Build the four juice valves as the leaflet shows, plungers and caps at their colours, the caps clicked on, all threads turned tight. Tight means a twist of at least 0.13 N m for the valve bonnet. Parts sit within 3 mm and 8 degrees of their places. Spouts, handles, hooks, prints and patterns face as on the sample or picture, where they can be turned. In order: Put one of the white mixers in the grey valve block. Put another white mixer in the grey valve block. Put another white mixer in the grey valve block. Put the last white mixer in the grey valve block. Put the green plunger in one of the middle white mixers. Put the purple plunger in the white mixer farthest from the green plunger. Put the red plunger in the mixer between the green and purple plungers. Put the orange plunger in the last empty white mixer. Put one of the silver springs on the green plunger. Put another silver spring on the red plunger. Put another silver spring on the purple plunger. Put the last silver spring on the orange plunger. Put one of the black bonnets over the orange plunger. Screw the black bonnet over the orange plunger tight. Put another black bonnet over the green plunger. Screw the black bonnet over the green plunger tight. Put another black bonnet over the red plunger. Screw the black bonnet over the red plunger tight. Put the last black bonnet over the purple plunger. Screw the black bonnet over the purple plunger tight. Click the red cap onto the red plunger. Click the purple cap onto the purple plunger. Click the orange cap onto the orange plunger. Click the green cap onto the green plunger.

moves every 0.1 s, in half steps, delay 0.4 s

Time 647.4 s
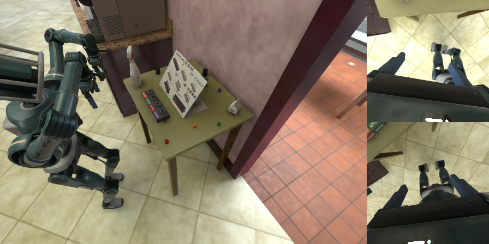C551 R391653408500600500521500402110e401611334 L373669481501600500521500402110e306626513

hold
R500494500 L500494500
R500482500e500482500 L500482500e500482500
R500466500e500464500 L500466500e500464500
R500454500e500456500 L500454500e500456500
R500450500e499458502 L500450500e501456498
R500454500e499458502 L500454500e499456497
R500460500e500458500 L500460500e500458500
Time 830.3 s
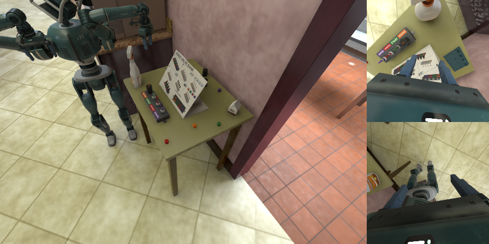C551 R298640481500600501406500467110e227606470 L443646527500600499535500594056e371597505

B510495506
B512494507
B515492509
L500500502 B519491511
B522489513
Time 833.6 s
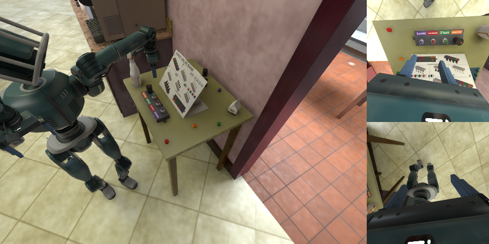C551 R367640331500600500441500420110e311606286 L461646451501600500476501597056e412597395

B567468539
B567469539
B566469539
B565469538
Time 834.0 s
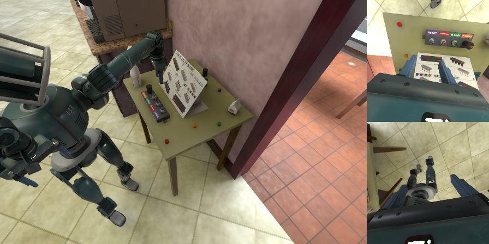C551 R392640307499600500451500413110e342606255 L470646437501600500464501593056e429597376

B564469538
B563470537
B562471536
B561472535
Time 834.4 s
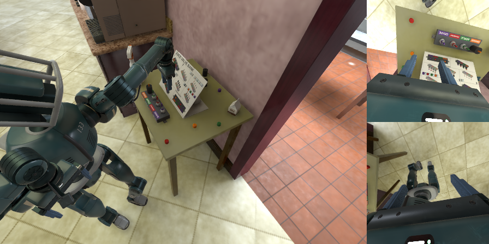C551 R419640286499600500462500408110e376606229 L481646425501600500453501588056e447597359

B559472535
B557472534
B555473533
B553475531
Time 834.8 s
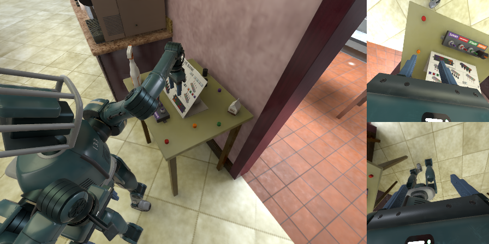C551 R450640268499600500474500403110e419606203 L494646414501600500443501582056e471597342

B551476530
B549476529
B547477528
B544478526
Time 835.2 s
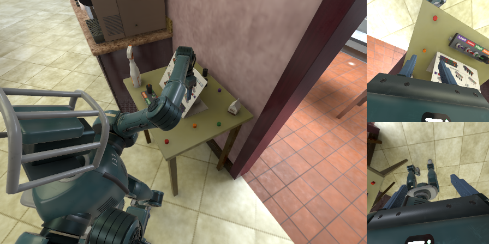C551 R473640258499600500483500401110e444606192 L503646407501600500435500576056e485597335

B542480525
B539481523
B537482522
B534483520
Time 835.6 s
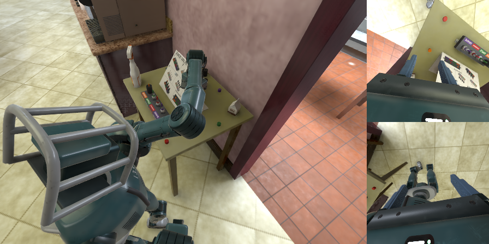C551 R497640250499600500492500400110e474606181 L513646401501600500429500570056e502597328

B531484518
B528486517
B525488515
B522489513
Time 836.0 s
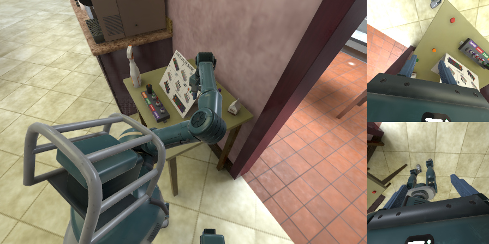C551 R518640245499600500499500400110e504606174 L523646397501600500424500564056e519597322

B519490511
B516492510
B513494508
L498500501500498500500 B510495506
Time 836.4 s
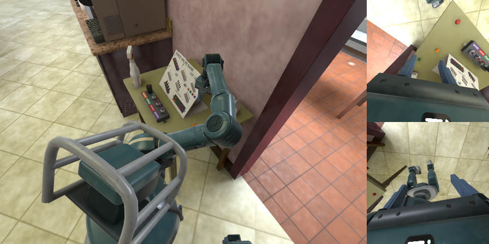C551 R530640243499600500504500400110e517606171 L528646395501600500421500561056e527597320

B507496504
hold
B502500502
B506501505
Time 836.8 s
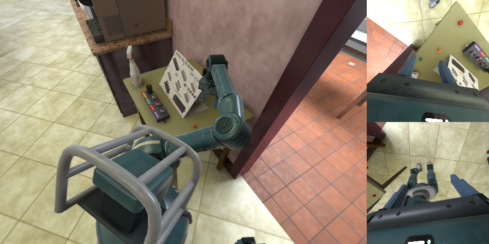C551 R538640242499600500507500400110e529606170 L532646393501600500419500558056e534597318

B514502511
L505502501 B522504516
B529505522
B536506527
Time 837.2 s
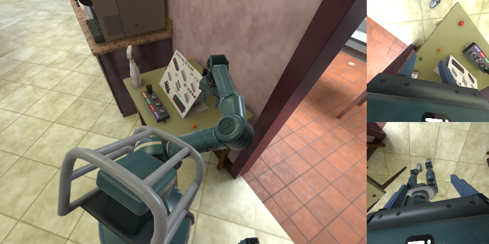C551 R539640241499600500507500400110e531606169 L532646393501600500418500558056e535597318

B542507532
B547509537
B552510541
B557511544
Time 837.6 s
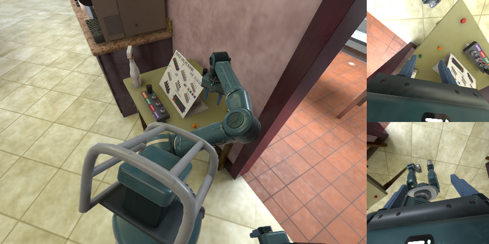C551 R551640248499600500513500401110e544606175 L535646399501600501415500553056e541597324

B561512547
B564512549
B566513551
B568514553
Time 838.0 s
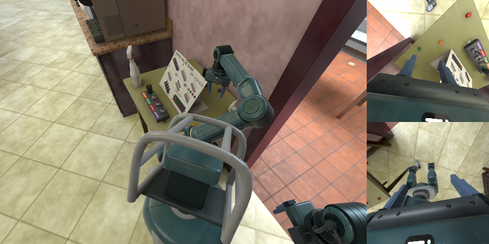C551 R574640264499600500524500403110e574606189 L541646412501600501410501543056e555597337

B569514554
B569514554
L500500500 B568514553
B567513551
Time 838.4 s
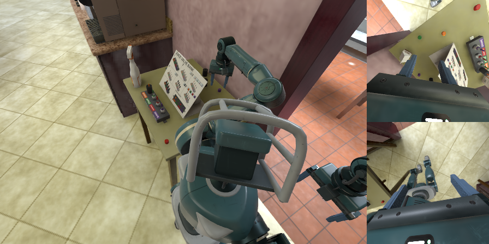C551 R606640293499600500541500409110e623606223 L547646433501600501403500526056e575597364

B565513550
B562512548
B558511545
B553510542
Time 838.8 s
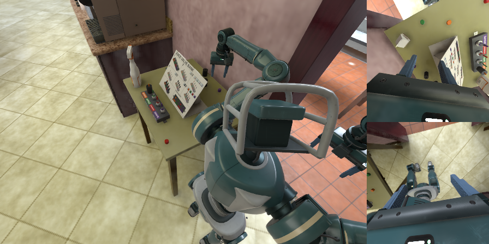C551 R628640320499600500554500416110e650606249 L549646451501600501401500512056e586597383

B548509538
B543508533
B538507529
B531505524
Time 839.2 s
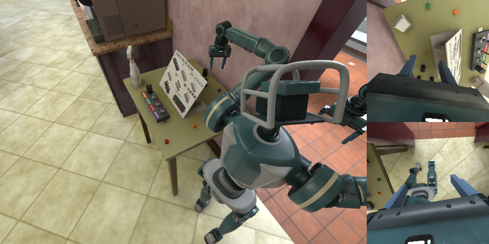C551 R647640354499600499567500425110e684606292 L549646470500600501400500496056e596597412

B524504518
B517503513
B509502507
hold
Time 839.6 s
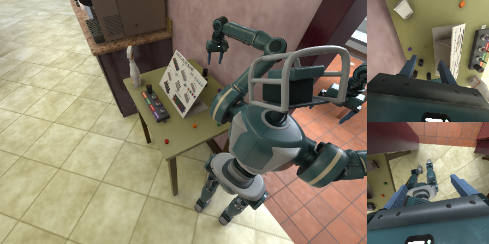C551 R655640375499600499573500432110e698606317 L547646482500600501401500487056e599597428

hold
hold
hold
hold
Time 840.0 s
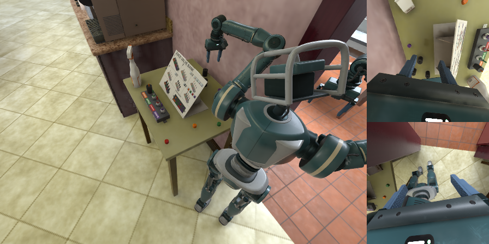C551 R657640381499600499575500434110e701606324 L546646485500600501401500484056e600597433

L494510517502480500500
L485522535504454501500
L475536558504428499500
L471546575507408498500
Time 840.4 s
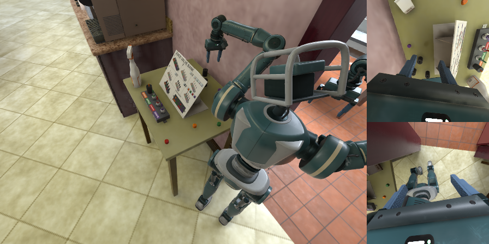C551 R657640380499600500575500434110e701606323 L546646484500600501401500484056e600597432

L468550581509398496500
L467550582509394496500e471550565
L467552582510394494500e466548562
L467554584510394492500e463550557
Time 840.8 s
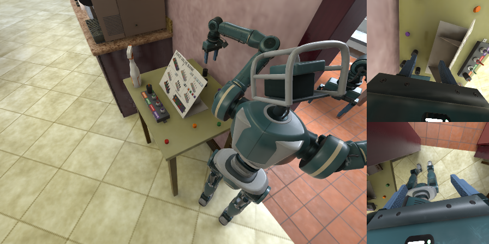C551 R657640380499600500575500434110e701606323 L542652494500600503416502446056e599602441

L467556584511394490500
L467558584511394488500
L467558582511396488500
L468560581514398487500
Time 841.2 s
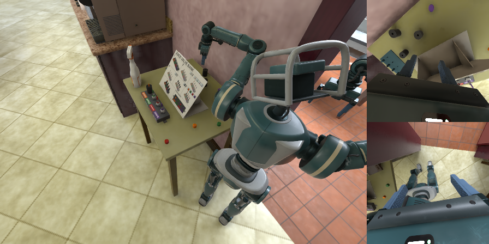C551 R657640380499600500575500434110e701606323 L535663512499600509480509402056e593614456

L470562579512402484500
L470564577512406484500
L472566571512410484500
L475570566512416484500
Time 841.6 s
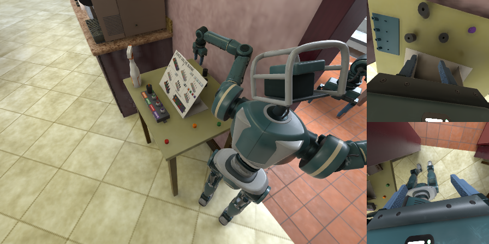C551 R657640380499600500575500434110e701606323 L528676530497599515557514419056e582626467

L477574558510428486500
L482574549507442487500
L490562533506462491500
L496546516505482495500
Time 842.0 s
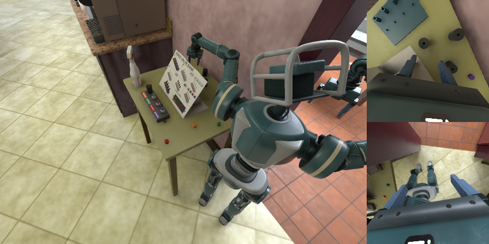C551 R657640381499600500575500434110e701606323 L521691547496598520597509476056e570636474

L500524506
hold
L502500500500500500500
hold
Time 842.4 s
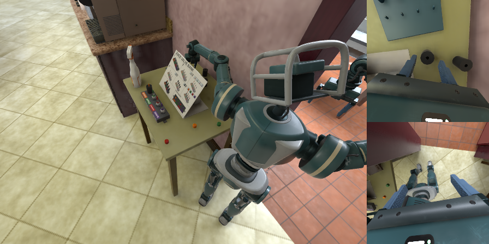C551 R657640381500600500575500434110e701606323 L518705555496597523599501514056e557647477

hold
L500500500
hold
hold
L498516500
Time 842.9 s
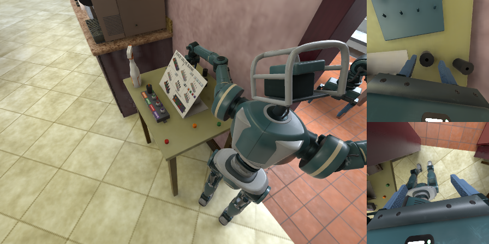C551 R657640380499600500575500434110e701606323 L518707556496597524599501515056e557649477

L498530501
L498538501
L500540500
L500538500
L500530500
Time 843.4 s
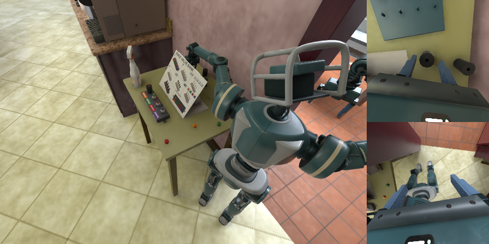C551 R657640380499600500575500434110e701606323 L518711556496597524599501515056e556650477

L500518500
hold
L500500500
L500500500500500500483
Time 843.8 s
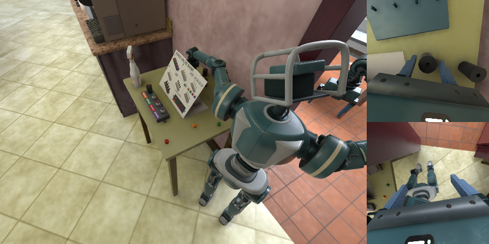C551 R657640380499600500575500434110e701606323 L518718556496597524599501515056e555654477

hold
hold
hold
hold
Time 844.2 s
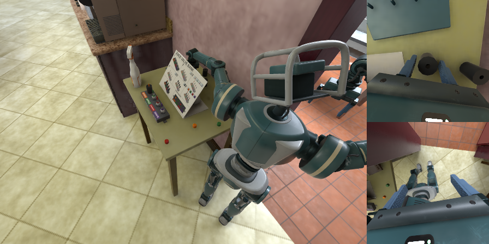C551 R657640380499600500575500434110e701606323 L518720556496597524599501515056e554655477

hold
L500480498500500500495
L503454497500498500500
L508426492500492500500
L512408486498488500500
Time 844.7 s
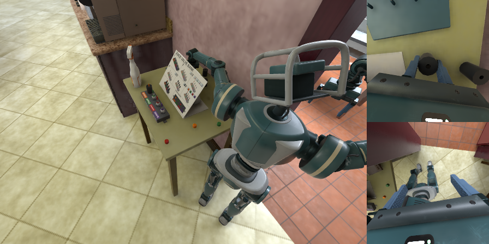C551 R657640380499600500575500434110e701606323 L518720556496597524599501515042e554655477

L515398483498486500500
L516396479498484500500
L515396475498482500500
L509396473498484500500
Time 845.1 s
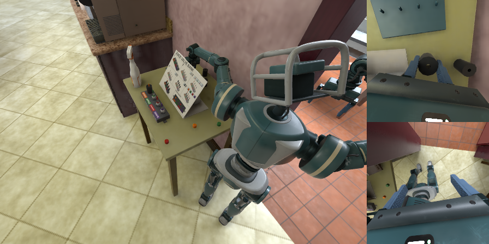C551 R657640381500600499575500434110e701606323 L519707555495597524598500519042e558650477

L499398469498486500500
L488400464500488500500
L477404459500492500500
L470408455
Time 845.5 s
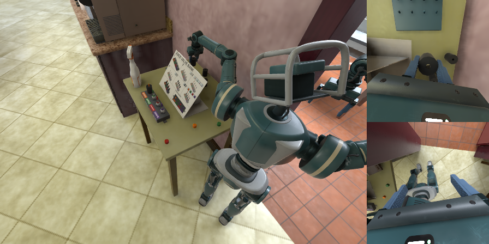C551 R657640380500600499575500434110e701606323 L522684550492597522595500531042e566637475

L461412451
L453418449
L442432442500498500500
L434450436500496500500
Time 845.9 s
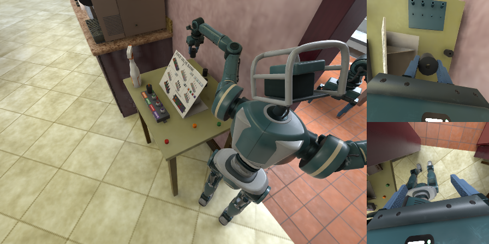C551 R657640380499600499575500434110e701606323 L518662541491597521592500538042e569625472

L426474432498492500500
L423496429498486501500
L421516429500482502500
L422530431500482500500
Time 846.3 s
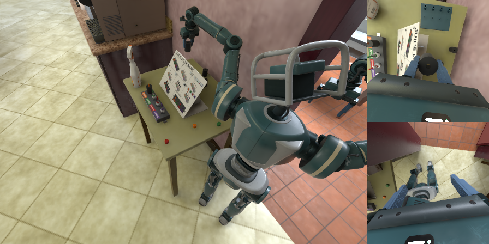C551 R657640380499600500575500434110e701606323 L505644527491597521592500540042e564613468

L424542434500480500500
L425550436498480501500
L429556439498480501500
L433560440500478500500
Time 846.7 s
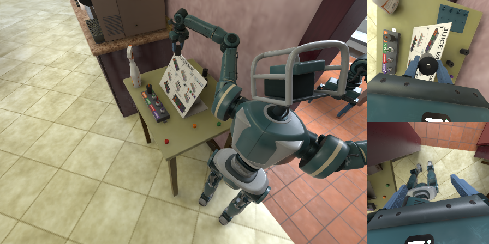C551 R657640380499600500575500434110e701606323 L488647511489597520586500550042e559612468

L434560442502478500500
L434560442500480502500
L435560445500480502500
L439562448501480502500e452516502
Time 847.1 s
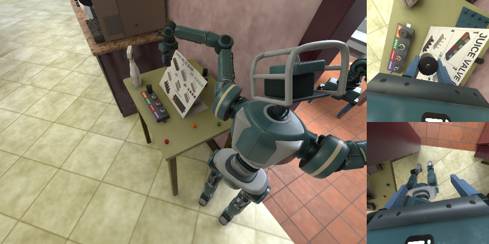C551 R657640381499600500575500434110e701606323 L474657499486597517579500562042e554615470

L443562449501482502500e452516501
L448560454500484500500e453518499
L461550466500488500500
L476538482501492502500
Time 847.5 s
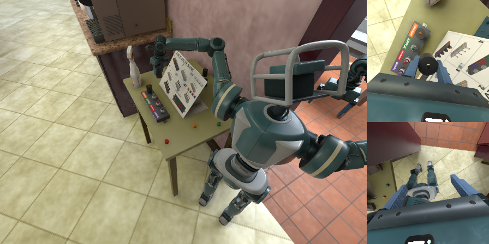C551 R657640381499600500575500434110e701606323 L459671487483597515568500573042e545619472

L490518491
L499504498
hold
hold
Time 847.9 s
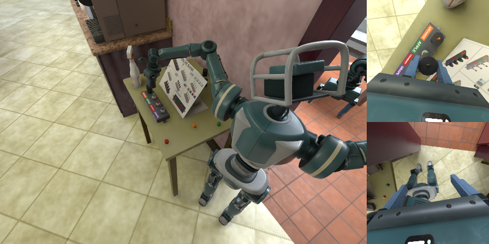C551 R657640380499600500575500434110e701606323 L449684479481597514560500580042e535623472

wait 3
L500518500
L500536500
L500550500
L500554502
